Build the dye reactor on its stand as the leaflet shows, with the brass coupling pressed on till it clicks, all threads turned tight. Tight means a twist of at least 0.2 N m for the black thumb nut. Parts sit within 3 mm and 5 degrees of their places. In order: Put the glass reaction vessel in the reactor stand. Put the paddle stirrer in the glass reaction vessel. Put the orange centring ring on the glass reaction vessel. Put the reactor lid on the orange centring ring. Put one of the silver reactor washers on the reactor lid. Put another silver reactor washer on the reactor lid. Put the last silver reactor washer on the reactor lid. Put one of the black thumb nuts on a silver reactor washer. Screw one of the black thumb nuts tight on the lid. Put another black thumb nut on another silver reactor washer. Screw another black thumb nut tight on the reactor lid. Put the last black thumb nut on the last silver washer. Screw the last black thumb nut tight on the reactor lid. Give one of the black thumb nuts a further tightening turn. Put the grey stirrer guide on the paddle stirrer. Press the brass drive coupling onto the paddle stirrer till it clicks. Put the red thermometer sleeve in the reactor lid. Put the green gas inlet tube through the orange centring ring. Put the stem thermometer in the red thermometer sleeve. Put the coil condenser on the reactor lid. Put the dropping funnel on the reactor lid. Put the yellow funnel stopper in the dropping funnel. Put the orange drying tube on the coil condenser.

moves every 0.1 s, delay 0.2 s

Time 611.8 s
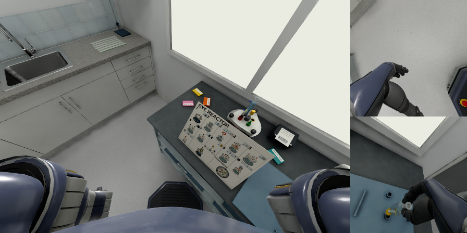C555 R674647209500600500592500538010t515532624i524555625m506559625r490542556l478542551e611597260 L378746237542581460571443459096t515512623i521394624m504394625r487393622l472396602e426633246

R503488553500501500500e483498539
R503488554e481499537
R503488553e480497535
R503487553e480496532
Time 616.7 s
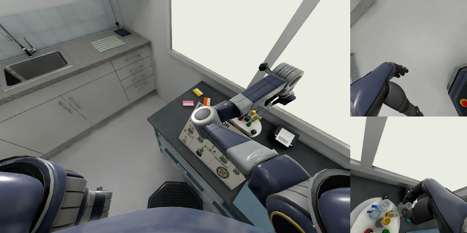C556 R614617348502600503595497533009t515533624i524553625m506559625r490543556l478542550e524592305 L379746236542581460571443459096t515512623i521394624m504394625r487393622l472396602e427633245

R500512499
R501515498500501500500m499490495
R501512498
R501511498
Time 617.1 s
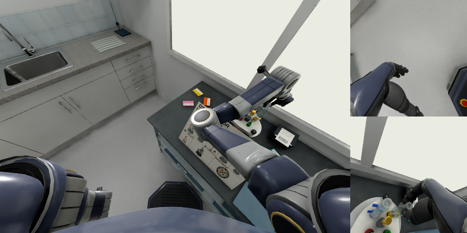C555 R615619349503600504594496533009t515531624i524553625m507558624r490543556l478542550e524594304 L379746237542581460571443459096t515512623i521394624m504394625r487393622l472396602e427633246

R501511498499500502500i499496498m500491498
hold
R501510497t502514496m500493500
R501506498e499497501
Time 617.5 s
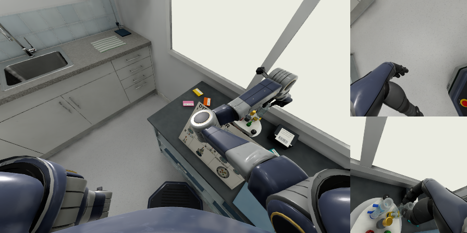C555 R615619349504600505595495532009t515531624i523551624m507559623r490543556l478542550e524595304 L379747237542581460571443459096t515512623i521394624m504394625r487393622l472396602e427633246

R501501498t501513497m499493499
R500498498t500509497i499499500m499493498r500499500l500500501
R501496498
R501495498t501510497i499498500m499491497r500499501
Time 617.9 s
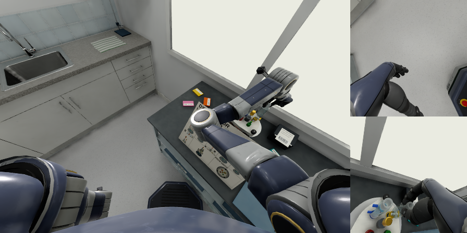C555 R615619349503600504595496532008t516533624i523551624m507560626r490543556l478542550e523593304 L379747237542581460571443459096t515512623i521394624m504394625r487393622l472396602e426633245

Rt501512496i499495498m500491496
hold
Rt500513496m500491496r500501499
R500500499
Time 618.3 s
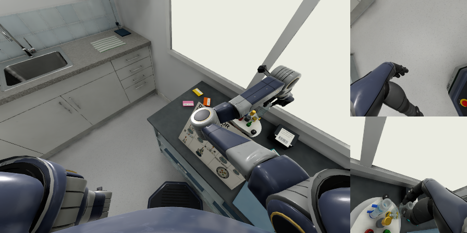C556 R614618349502600504595497532008t516533624i523551624m506560626r490542557l478542551e523593304 L379746236542581460571443459096t515512623i521394624m504394625r487393622l472396602e426633245

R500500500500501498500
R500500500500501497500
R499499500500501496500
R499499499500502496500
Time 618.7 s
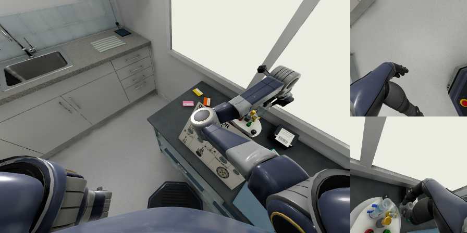C556 R614618349504600504595495531007t516532624i523551624m507559626r490543556l478542551e523594303 L379746236542581460571443459096t515512623i521394624m504394625r487393622l472396602e426633245

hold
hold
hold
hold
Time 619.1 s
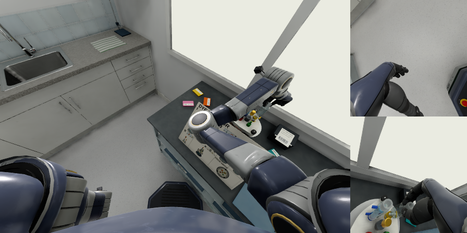C556 R614618349508600503595491529007t516532624i523551624m507559626r490543556l478542551e522595302 L379746236542581460571443459096t515512623i521394624m504394625r487393622l472396602e426633245

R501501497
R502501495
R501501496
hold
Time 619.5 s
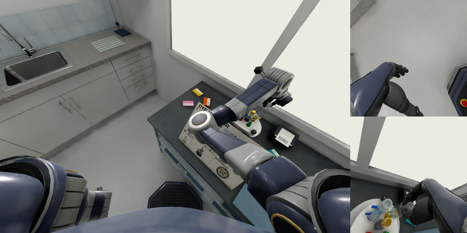C556 R614618348508600503595491529007t516532624i523551624m507559626r490543556l478542551e522596302 L379746236542581460571443459096t515512623i521394624m504394625r487393622l472396602e426633245

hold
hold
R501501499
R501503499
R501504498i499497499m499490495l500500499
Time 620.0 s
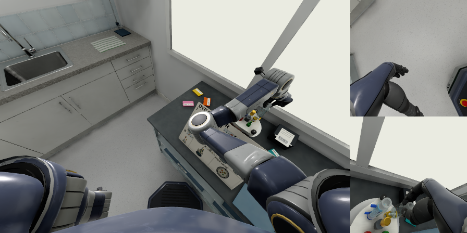C556 R614619348508600503595491529007t516532624i523551624m507559626r490543556l478542551e522596302 L379746236542581460571443459096t515512623i521394624m504394625r487393622l472396602e426633245

R500504498
hold
R501500499
hold
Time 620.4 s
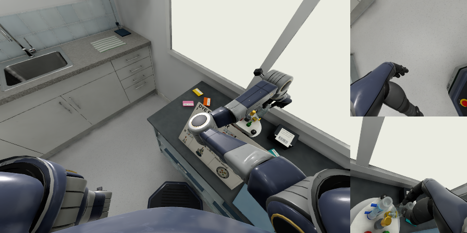C556 R614621348508600503595492529008t516532624i523551624m506559626r490543556l478542551e522597301 L379746236542581460571443459096t515512623i521394624m504394625r487393622l472396602e426633245

hold
hold
Rt499513497m500490496
hold
hold
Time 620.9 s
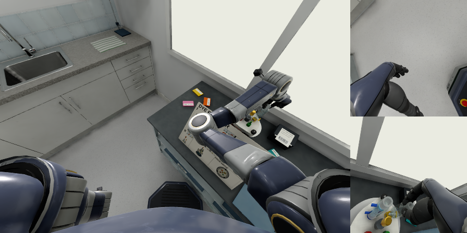C556 R614621348508600503595491529007t516532624i523551624m506559626r490543556l478542550e522597301 L379746236542581460571443459096t515512623i521394624m504394625r487393622l472396602e426633245

R500502500
R500505500
R500507500
R501506501
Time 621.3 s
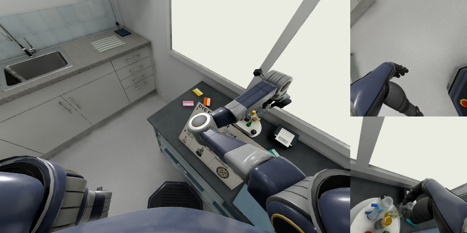C556 R614621348508600503595492529008t515532624i523551624m506560626r490543556l478542550e522597301 L379746236542581460571443459096t515512623i521394624m504394625r487393622l472396602e426633245

R501504500
hold
hold
R500500499
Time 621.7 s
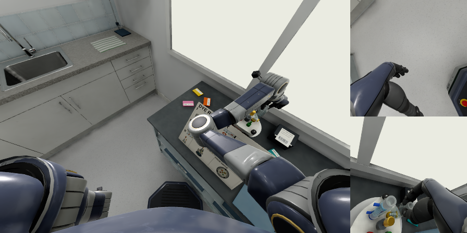C556 R614624349508600503595491529008t515533624i523551624m506560626r490543556l478542550e522598300 L379746236542581460571443459096t515512623i521394624m504394625r487393622l472396602e426633245

Rt500511497m499491496
Rt500505499i500499500m500496499
Rt500499500i500501500m500501500
Rt500498500i500502500m500502500
Rt500497500i500503500m500503500
Rt500496500i500504500m500504500
Rt500491500i500515501m500509499r500498503l501499503
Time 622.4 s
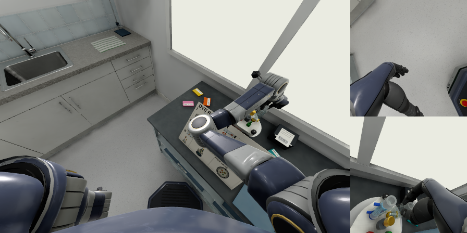C556 R614624349508600503595491529012t515530625i523553624m506562626r490543556l478542550e522598300 L379746236542581460571443459096t515512623i521394624m504394625r487393622l472396602e426633245

Rt500493500i501516501m500509499r500497504
Ri501513501m500506499r500498507l501498506
Ri501506500l500499503
Rr500500504
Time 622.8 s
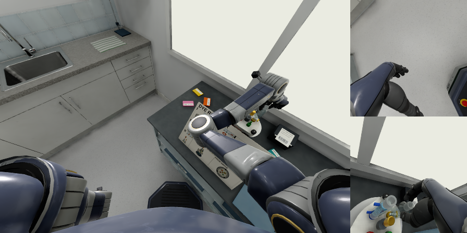C556 R614624349508600503595491529033t514522625i524569625m506571625r490540560l478540554e522598300 L379746236542581460571443459096t515512623i521394624m504394625r487393622l472396602e426633245

Ri500501500l500500502
Rr500500502
Rr500500502
R501499499l500500502
R502493495
R503487490l501500501
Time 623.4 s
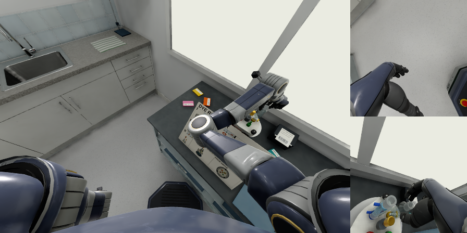C556 R614624349508600503595491529034t514522625i524571625m506572625r490540566l478539558e522598300 L379746236542581460571443459096t515512623i521394624m504394625r487393622l472396602e426633245

R507494477l501500501e498499500
R511507464e498507495
R513515455500501501500
R515517452
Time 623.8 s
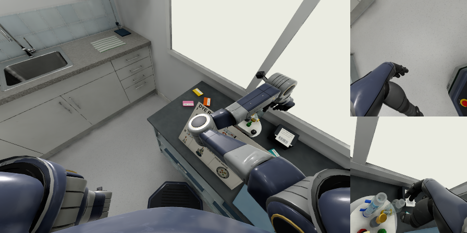C556 R617622340508600503595491529034t514522625i524571625m506572625r490540566l479539560e521599300 L379746236542581460571443459096t515512623i521394624m504394625r487393622l472396602e427633245

R515518451
R515519451499501501500
R515518451e509515491
R515518452e510515491
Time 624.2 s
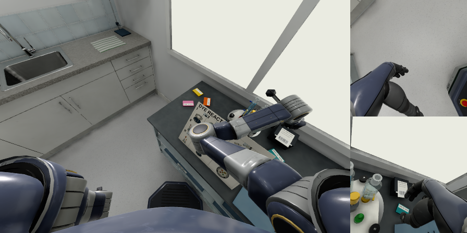C555 R623630319507600503596493528034t514522625i524571625m506572625r490540566l479539560e524607295 L379746237542581460571443459096t515512623i521394624m504394625r487393622l472396602e427633245

R514518451500501501500e513517489
R514518451e515517488
R515518451e517517488
R515519451499501501500
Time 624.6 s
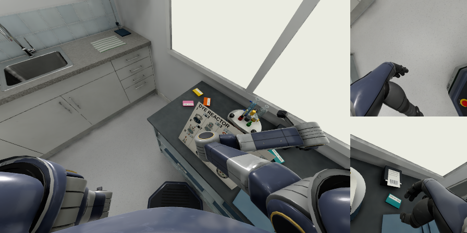C555 R629638298506600503596494527034t514522625i524571625m506572625r490540566l479539560e529614290 L379746237542581460571443459096t515512623i521394624m504394625r487393622l472396602e426633245

R514518451
R514518452500501501500
R514518452
R514518451500501500500
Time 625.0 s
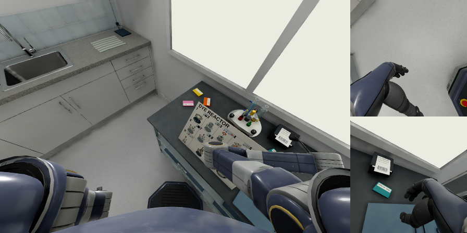C555 R635646277504600502596495526034t514522625i524571625m506572625r490540566l479539560e538621284 L379746237542581460571443459096t515512623i521394624m504394625r487393622l472396602e427633245

R515518451e523513481
R514519451500501501500e524511480
R514519452e524510478
R514518452499501500500e524508479
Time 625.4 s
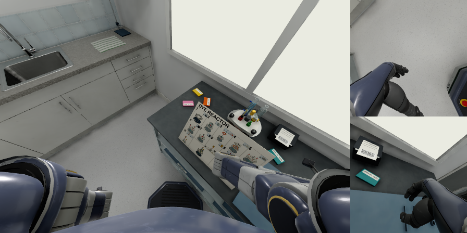C555 R641654256504600502597496525034t514522625i524571625m506572625r490540566l479539560e548627275 L379746237542581460571443459096t515512623i521394624m504394625r487393622l472396602e427633246

R514518451499501500500e527505483
R514518451500501500500e532501487
R514518451500501500500e536497490
R515518452500501500500
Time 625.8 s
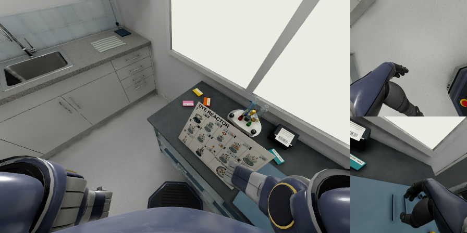C555 R647662235502600501597497524034t514522625i524571625m506572625r490540566l479539560e561630267 L379746237542581460571443459096t515512623i521394624m504394625r487393622l472396602e427633246

R515518451499501500500
R514518451499502500500
R513517451
R514517451499501500500
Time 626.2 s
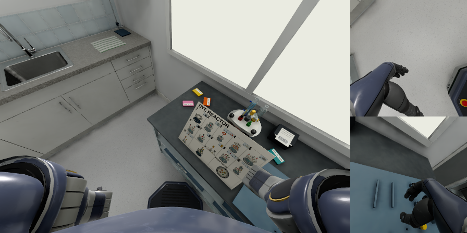C555 R653671214501600501597498523034t514522625i524571625m506572625r490540566l479539560e578626261 L379746237542581460571443459096t515512623i521394624m504394625r487393622l472396602e426633246

R513516454499501501500e534485471
R511514460e528486472
R508510470e518490477
R505507479
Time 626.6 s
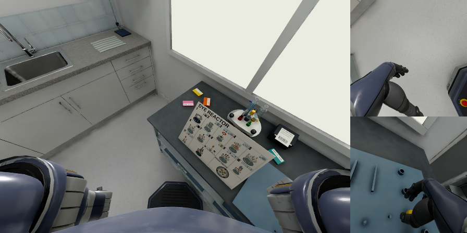C555 R658678194500600501597500522034t514522625i524571625m506572625r490540566l479539560e592620248 L378746237542581460571443459096t515512623i521394624m504394625r487393622l472396602e426633246

R503503490
R501501497
hold
hold
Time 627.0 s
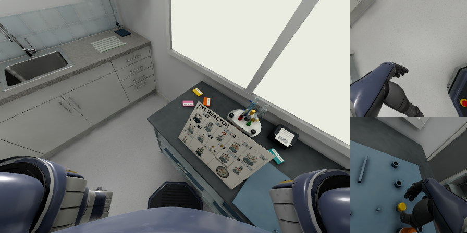C555 R660680189500600501598500522034t514522625i524571625m506572625r490540566l479539560e595618243 L378746237542581460571443459096t515512623i521394624m504394625r487393622l472396602e426633246

R499499500
hold
R499502500
R499508501
R499512501
R499512500
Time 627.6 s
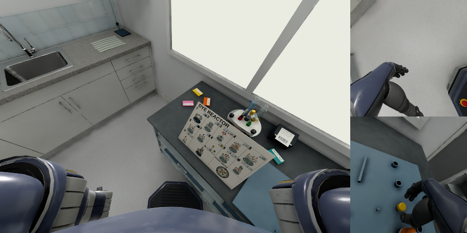C555 R660680189501600500598499522034t514522625i524571625m506572625r490540566l479539560e595619243 L379746237542581460571443459096t515512623i521394624m504394625r487393622l472396602e426633246

R499509500
hold
R500501500
hold
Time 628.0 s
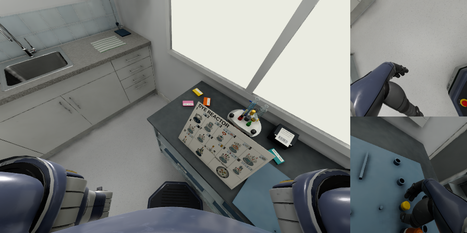C555 R659685189500600501598500522034t514522625i524571625m506572625r490540566l479539560e594619242 L378746237542581460571443459096t515512623i521394624m504394625r487393622l472396602e426633246

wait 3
R499499500
hold
R499500501
hold
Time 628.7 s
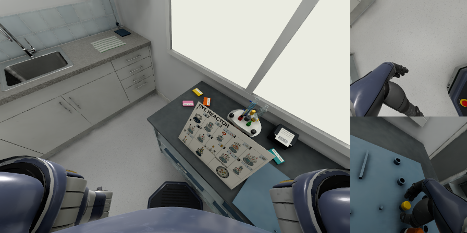C555 R659685189500600500598499522034t514522625i524571625m506572625r490540566l479539560e594619242 L379746237542581460571443459096t515512623i521394624m504394625r487393622l472396602e426633246

hold
Rt501504500i500498500m500498500
Rt501506500i500495500m500495500
Rt500506500
Rt500506500i500495500m500495500
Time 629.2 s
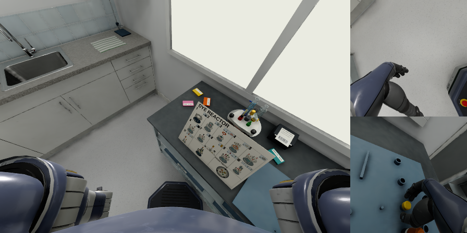C555 R659685189500600500598499522032t515524625i524570625m506571625r490540566l479539560e594619242 L379746237542581460571443459096t515512623i521394624m504394625r487393622l472396602e426633246

Rt500505500i500495500m500495500
Rt500505500i500495500m500495500
Rt500505500i500495500m500495500
Rt500500499i500495500m500500499
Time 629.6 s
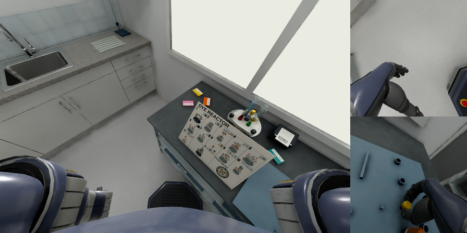C555 R659685189500600500598499522018t515531625i524564625m506564625r490540566l479539560e594619242 L379746237542581460571443459096t515512623i521394624m504394625r487393622l472396602e426633246

Rt500500499m500501500
Rt500509498i499498499m500496499l500500499
Rt501516496i499496498m500493498r500500497l500500497
Rt501514497
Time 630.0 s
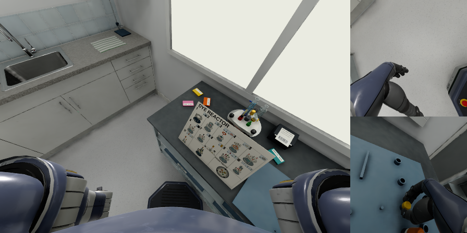C555 R659685189500600500598499522017t515530625i524559626m506564625r490540566l479539560e594619242 L379746237542581460571443459096t515512623i521394624m504394625r487393622l472396602e426633246

Rt501513496i499495498m499493497r500500497
R500493500r500500497l501501498
R500485500r500500497l501501498
R500482500r500500497l501501498
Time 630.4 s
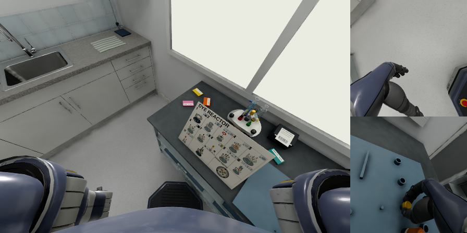C555 R659685189500600501598499522013t515533625i524560625m506563626r490540563l479539557e594619243 L379746237542581460571443459096t515512623i521394624m504394625r487393622l472396602e426633246

R499484500r500500497l500500498
R499490500
Rm500492497r500501497l500500498
hold
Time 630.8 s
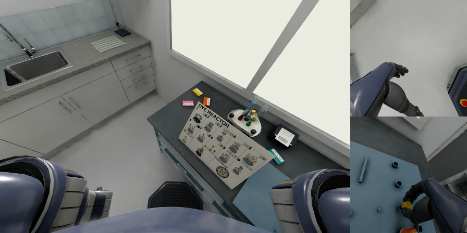C555 R659678189501600500598499522013t515533624i524560625m506563626r490540559l479540554e595619244 L379746237542581460571443459096t515512623i521394624m504394625r487393622l472396602e426633246

hold
Rr499501499l500501499
R500499501
R498496507
R495492516500499500500t500512497r500501499l500501499
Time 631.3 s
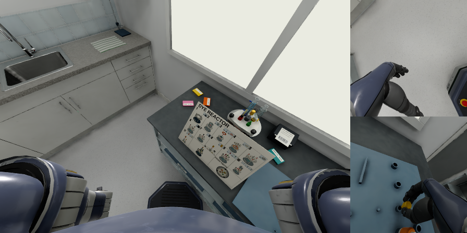C555 R659678189500600500598499522013t515533624i524560625m506563626r490542557l478541552e595619244 L379746237542581460571443459096t515512623i521394624m504394625r487393622l472396602e426633246

R491488528499498500500e486507523
R488484538500497500500e480509529
R486481543500496500500t500513496r500501500
R486480546500495500500t500515495i499495498m500491496
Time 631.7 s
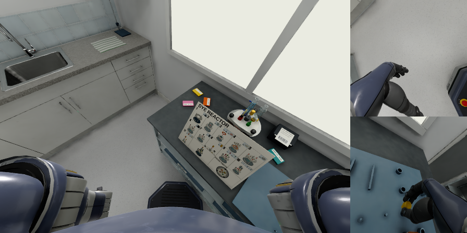C555 R656673201501600500597499525013t515533625i524560625m506563626r490542556l478542551e589622254 L379746237542581460571443459096t515512623i521394624m504394625r487393622l472396602e426633246

R486479547500495500500t500517494i499494498m500490496
R486479547501496500500i499493498e467509519
R485479547501496500500e467507515
R486479548501495500500e467507510
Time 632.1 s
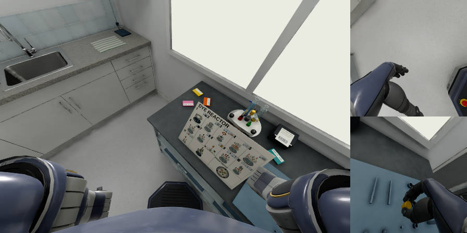C555 R649662224502600499595499532013t515534624i524559625m506563626r490543556l478542551e574627263 L379746237542581460571443459096t515512623i521394624m504394625r487393622l472396602e426633246

R486480547501495500500e468506506
R485480547501496501500
R486479547500496501500
R486479547500495500500
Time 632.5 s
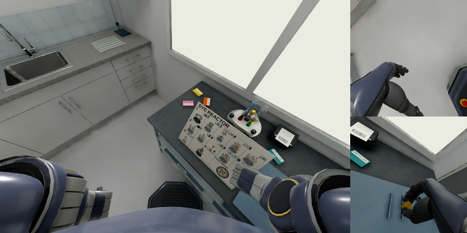C555 R644655242502600500593499537013t515533624i524559625m506563626r490543556l478542551e559630266 L379746237542581460571443459096t515512623i521394624m504394625r487393622l472396602e426633246

R486480547501495500500e481500504
R486480547501496500500e486498508
R486479547500496500500
R486479546500495500500
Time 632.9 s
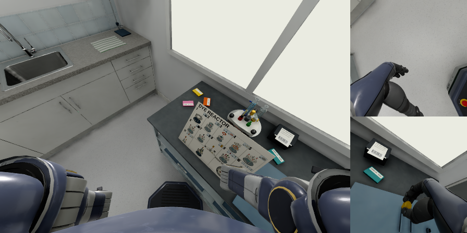C555 R638645263502600500590498543013t515533624i524559625m506563626r490543556l478542551e550631267 L379746237542581460571443459096t515512623i521394624m504394625r487393622l472396602e426633246

R486479547501495500500
R486479547501496500500
R486479547500495500500e494489522
R486479546500495500500m500489495
